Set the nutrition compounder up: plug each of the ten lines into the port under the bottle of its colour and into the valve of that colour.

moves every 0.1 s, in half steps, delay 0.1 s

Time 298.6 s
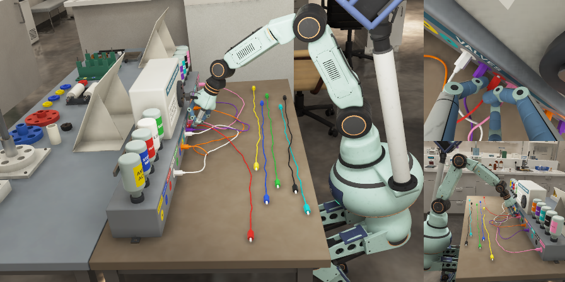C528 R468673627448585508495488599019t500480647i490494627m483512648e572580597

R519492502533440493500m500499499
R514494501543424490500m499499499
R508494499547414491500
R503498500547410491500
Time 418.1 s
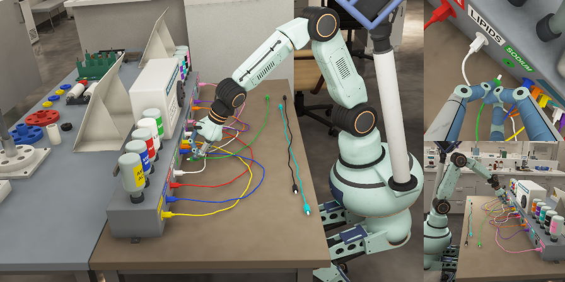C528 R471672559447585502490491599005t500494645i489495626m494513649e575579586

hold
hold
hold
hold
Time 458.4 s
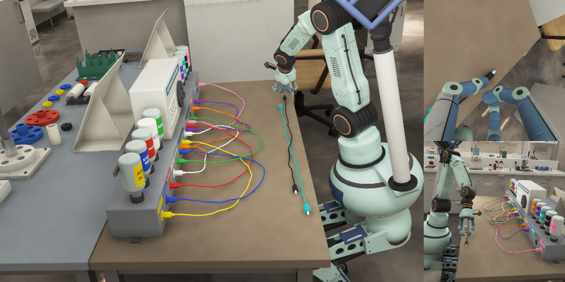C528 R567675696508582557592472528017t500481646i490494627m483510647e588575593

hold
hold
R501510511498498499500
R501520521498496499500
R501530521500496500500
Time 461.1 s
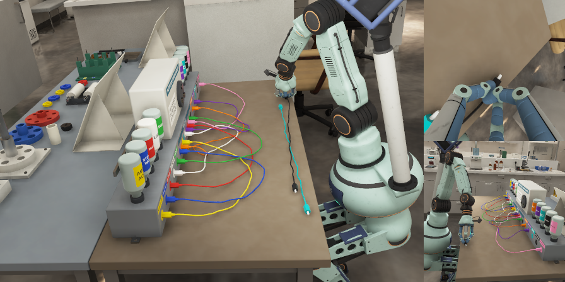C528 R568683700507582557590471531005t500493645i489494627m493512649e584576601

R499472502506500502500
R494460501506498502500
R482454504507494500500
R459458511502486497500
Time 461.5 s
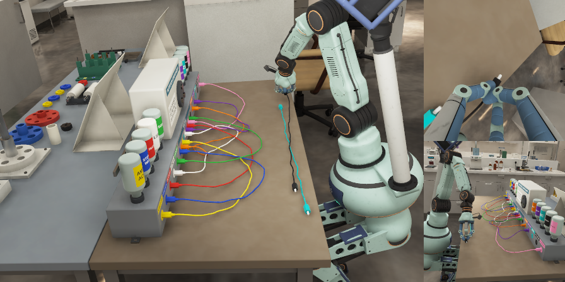C528 R567677700505580560591471531005t500493645i489494627m493512649e586575598

R437468520498480493500
R419480526492474491500
R411484527487470490500
R408490528486468492500
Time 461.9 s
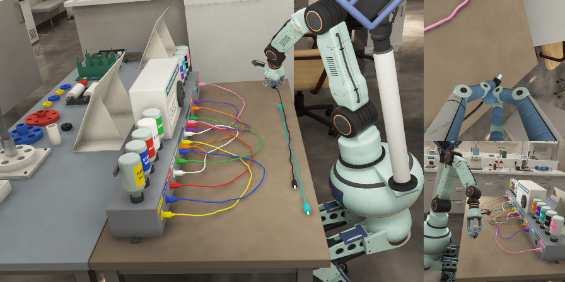C528 R552670705500582558583468546005t500493645i489494627m493512649e585576599

R412494526485466493500
R421496525482466497500
R425496526483466499500
R426498524484464501500
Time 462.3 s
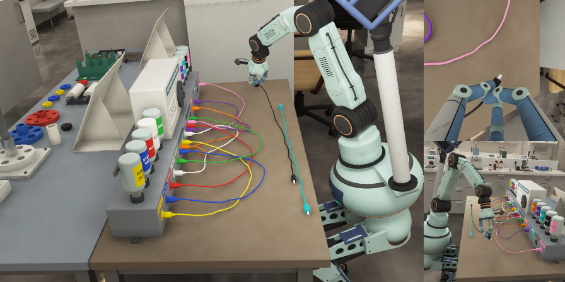C528 R533669710491588546567472569005t500493645i489494627m493512649e578579610

R430500522488464503500
R433500522488464506500
R436500521488464509500
R436500521490462510500
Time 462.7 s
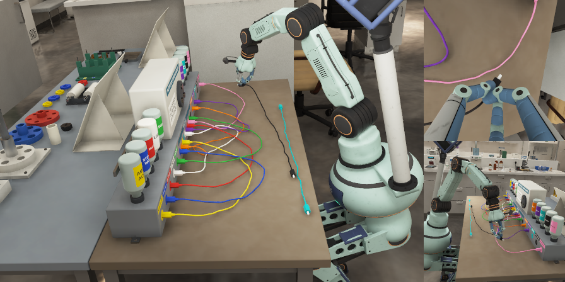C528 R518669714478592532547481586005t500493645i489494627m493512649e572585620

R439502521493462512500
R437502520495464514500
R438502518497464513500
R435504519499464514500
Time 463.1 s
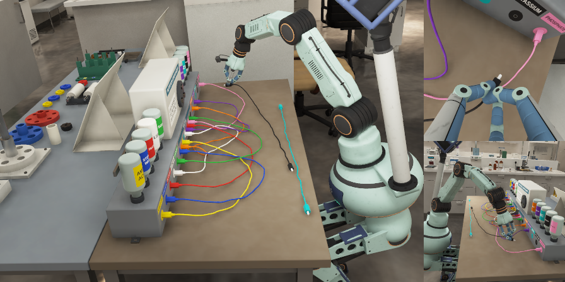C528 R504669718463591519523488597005t500493645i489494627m493512649e568591631

R435508519501466516500
R434512517501468516500
R433516515501470516500
R443520509501478511500
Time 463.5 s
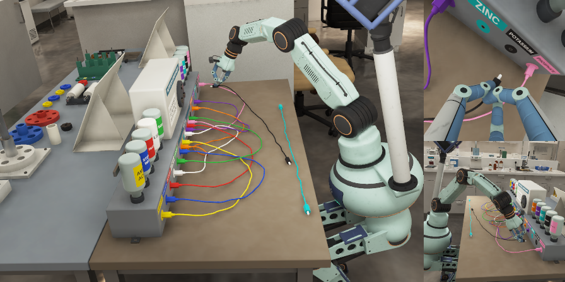C528 R489671722450586508499490599005t500493645i489494627m493512649e564601642

R454520505502486507500
R473512502502492504500
hold
R502500501500500503500
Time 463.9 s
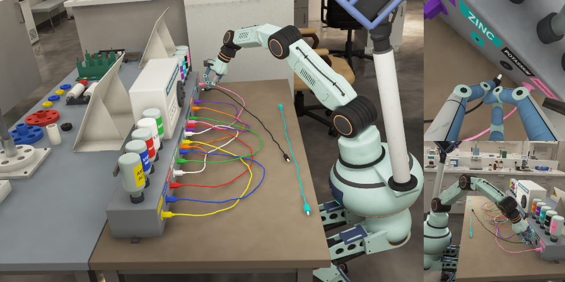C528 R481674723446584504489488599005t500493645i489494627m493512649e560609647

hold
R500500500
hold
R496500499
R493498500
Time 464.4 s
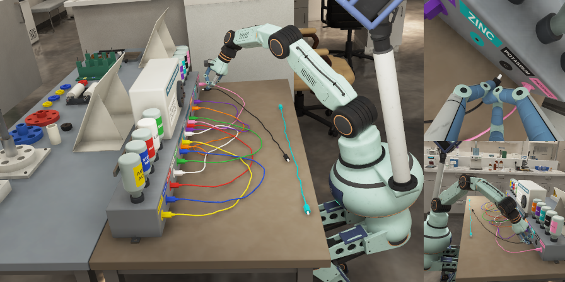C528 R481674723445584504490488599005t500493645i489494627m493512649e560608647

R490498500501502498500
R488498499
R488500499
R490500497498500499500
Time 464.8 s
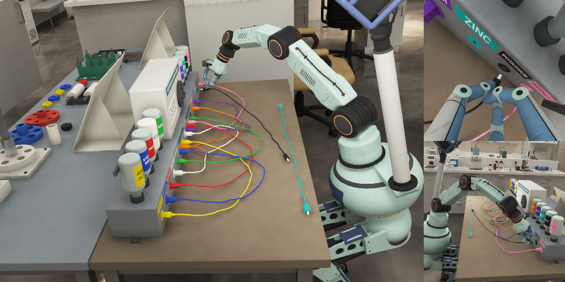C528 R479673723446584505490487599005t500493645i489494627m493512649e559609647

R490498497498502499500
R490498500
R492500501
R492502501
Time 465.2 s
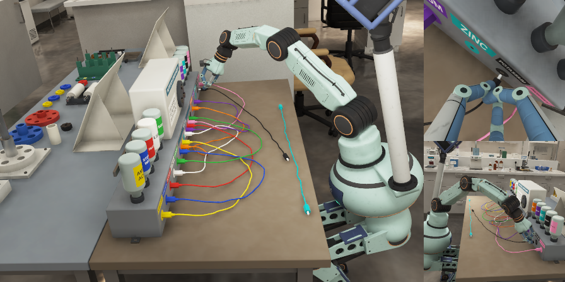C528 R477673722446584505491488599005t500493645i489494627m493512649e558611648

R496504499501500508500
R498504499502498514500
R498498503500492503500
R495496506499486489500
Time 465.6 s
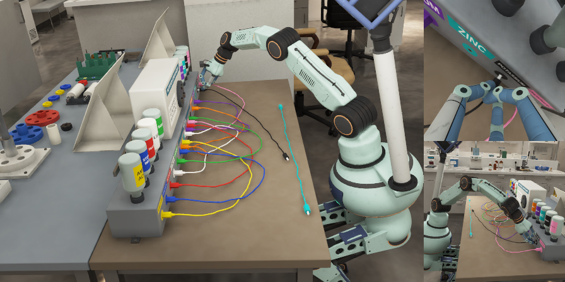C528 R475674722442581506491487599005t500493645i489494627m493512649e559610647

R493496502499496482500
R492496497499512482500
R493498492501520496500
R496504495501518511500
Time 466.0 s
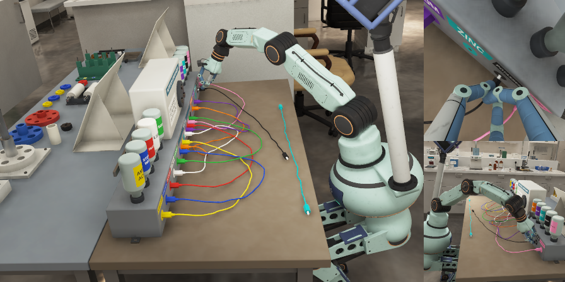C528 R475673723451587504489489599005t500493645i489494627m493512649e556615650

R500502497501504516500
R498504503501490511500
R495502504500490503500
R492500501499496494500
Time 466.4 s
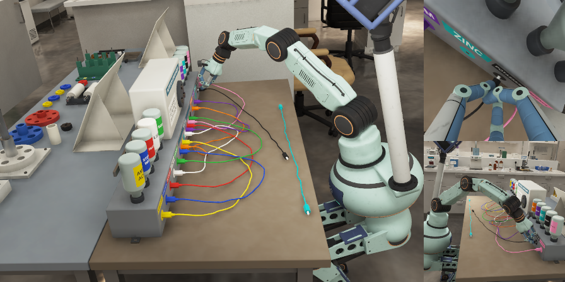C528 R474673722445583507493488599005t500493645i489494627m493512649e558611647

R490498500
R490500500501500496500
R493502500
R496504499499500502500
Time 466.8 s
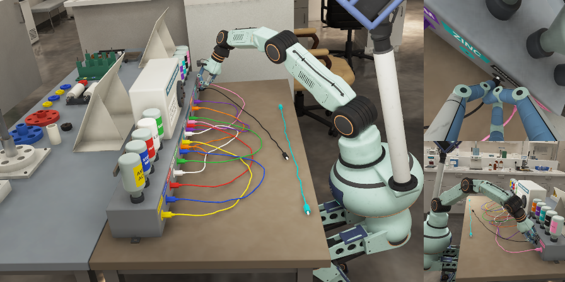C528 R474673723447585506491488599006t500493645i489494627m493512649e557614649

hold
R500502500500500503500
hold
hold
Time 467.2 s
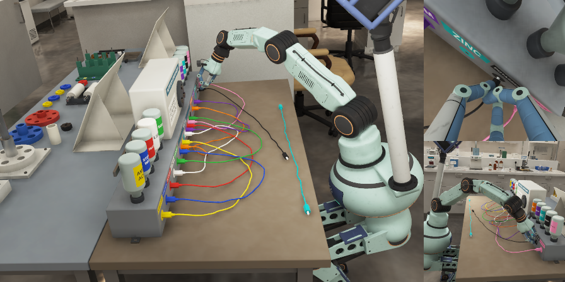C528 R474673723447584505491488599005t500493645i489494627m493512649e557613649

hold
hold
hold
Rt500494500m502495498
Rt500485498m491505500
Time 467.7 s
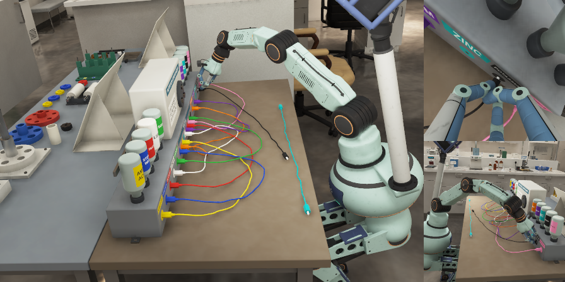C528 R474673723446584506491488599006t500493645i489494627m493512649e557613648

Rt500487497m489507500
Rt500485498m488510501
Rt500494502m494501500
Rt500499503m498495499
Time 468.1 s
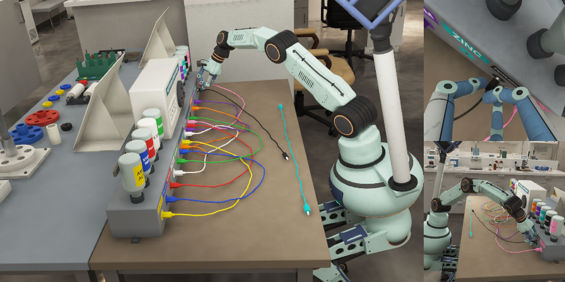C528 R473673723446584506491488599024t500476643i490494627m483518649e557613649

Rt500502503m500493498
hold
hold
R511496499501496498500
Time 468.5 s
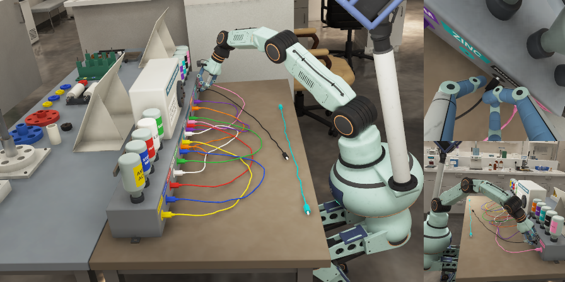C528 R474673723446584506491488599021t500477646i490494627m482511647e557613649

R521492499507488498500
R524490501521466496500
R520492500533442493500
R514496501540426490500
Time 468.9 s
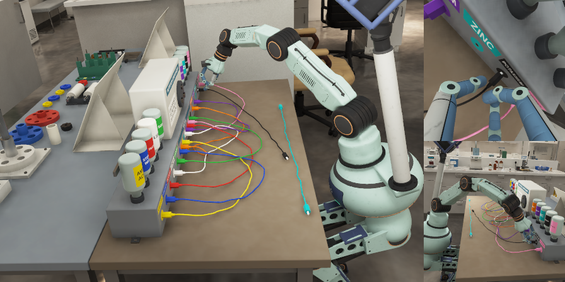C528 R478672722447585505474478594021t500477647i490494627m482511647e558611648

R510496500546418490500
R504498501549414489500
R498498499547414491500
R498502499544420491500
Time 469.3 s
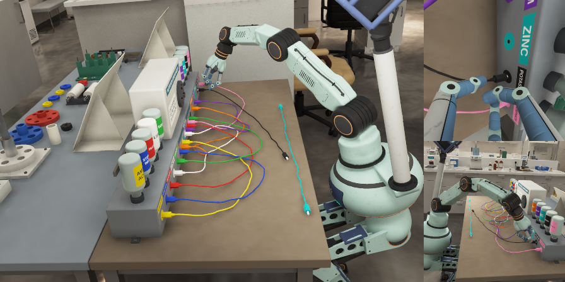C528 R479671722451587503425456550021t500477647i490494627m482511647e559611649

R498500499538436494500
R500500500521464496500
R500500500507486498500
hold
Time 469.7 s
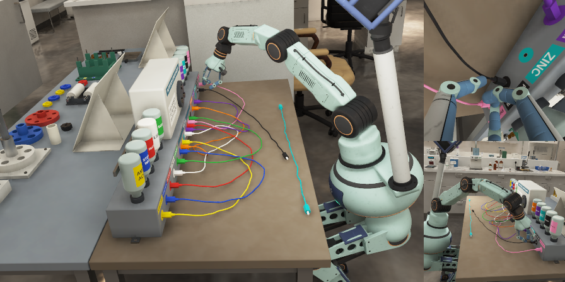C528 R479671722454589504412453508021t500477647i490494627m482511647e558612649

hold
Rt500509501i509505496m502498490
R500502500502502501500t500521501i527516482m502498467
R498508499t500519500m500499465
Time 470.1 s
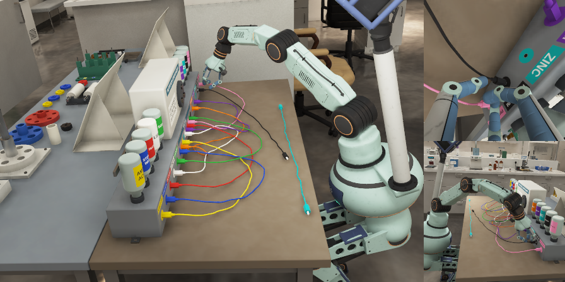C528 R479671722454589504412454507013t500482647i494496624m485509641e558612649

R497510498
R497508498m496502493
Rt500504499i503501499m498501496
R496500499
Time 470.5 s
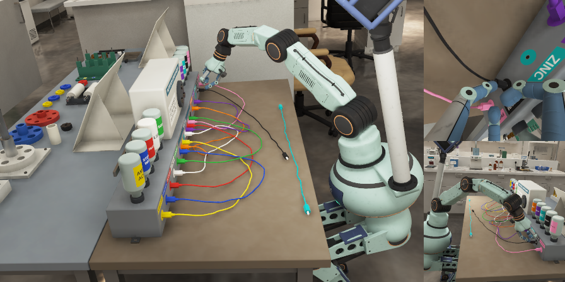C528 R479673722453588505412453507010t500498647i516509609m484509611e558612648

R493500502t500502500m500500498
R490498503
R492496501
R492498501
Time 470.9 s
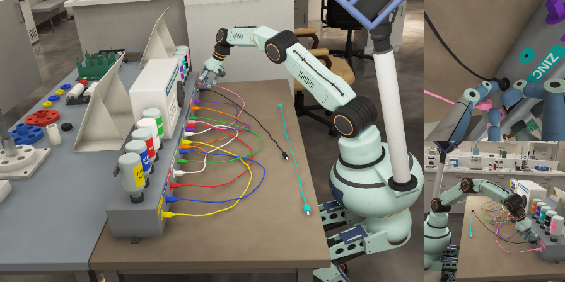C528 R478673722453588505412453507010t500499648i517509608m483509608e557613649

R489498501t500502498
R486494502t500504498
R482492501t500506497
R483496499499500502500
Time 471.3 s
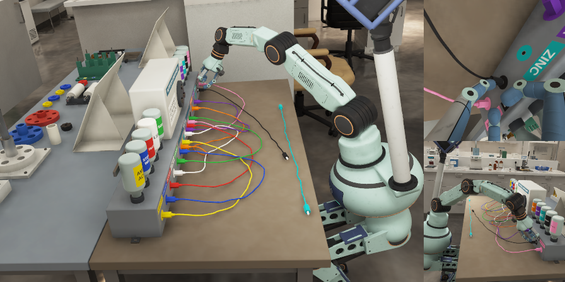C528 R476671723454589505412454508013t500494650i517509608m483509608e556615650

R483502499t500509495
R483504499
R481504498t500511494
R481504498t500513493
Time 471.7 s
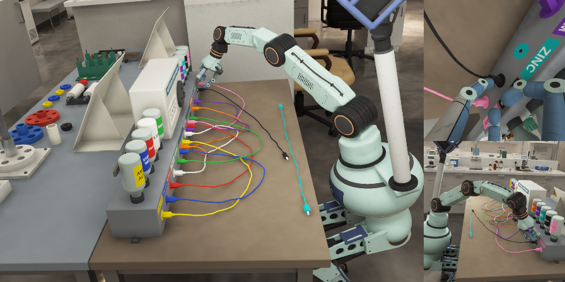C528 R475670723454589504412454508016t500490651i517509608m483509608e556617651

R480504500t500515492
R480504500t500517491
R481504498t500518491
R481502498t500520490
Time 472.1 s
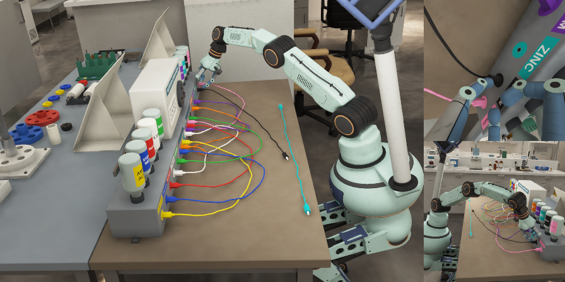C528 R474670723454589504411454508016t500489651i517509608m483509608e555619652

Rt500521489
R483502499t500523488
R481500498t500524487
Rt500526486
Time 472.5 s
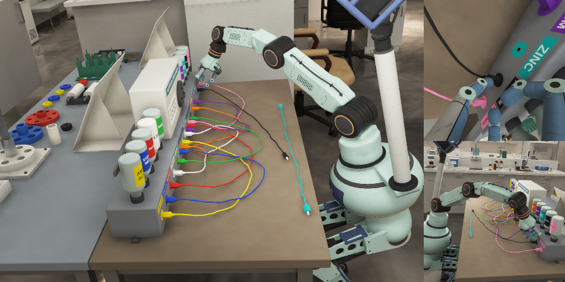C528 R474670723455589504411455508016t500489651i517509608m483509608e555620652

R480502500t500527485
R478504499t500528484
R481506498t500530483
R502512497t500531481
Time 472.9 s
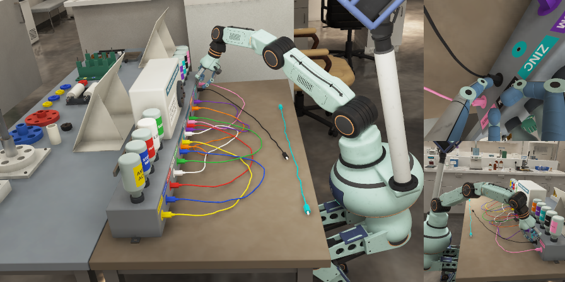C528 R474670723455589504411455508016t500489651i517509608m483509608e555620652

R524514495t500531481
R522498494t500530479
R512484497t500504497
R506484502t500486510
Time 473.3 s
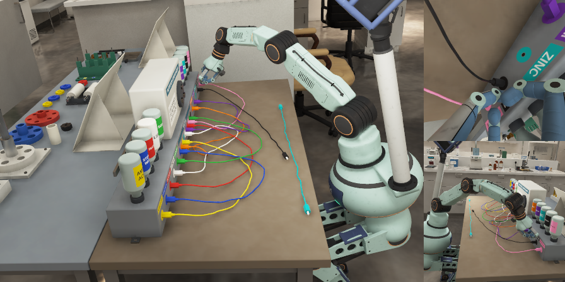C528 R477671722453588504412453508023t500521632i517509608m484509608e557613649

Rt500482513
Rt500487509
Rt500492505
Rt500496502
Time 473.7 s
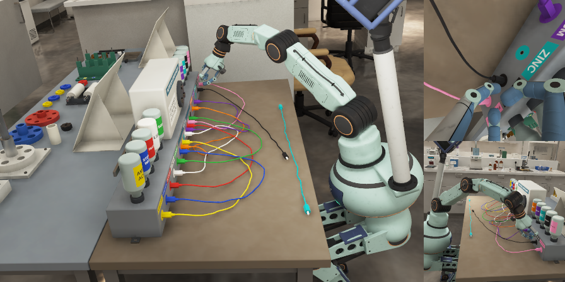C528 R478669722453588504412453508011t500503645i517509608m484509608e558613649

hold
Rt500499498i491495503m509495503
Rt500483503
Rt500482503i490495503m509495503
Rt500482502i490495502m510495502
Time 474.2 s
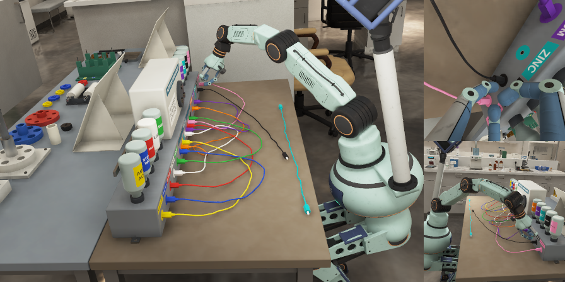C528 R478669723453588504412453508003t500496646i511506611m489506611e558613649

Ri490495501m509495502
Rt500497498i489495501m508496503
Rt500502497i489496501m507498504
Rt500504497i488497501m506500504
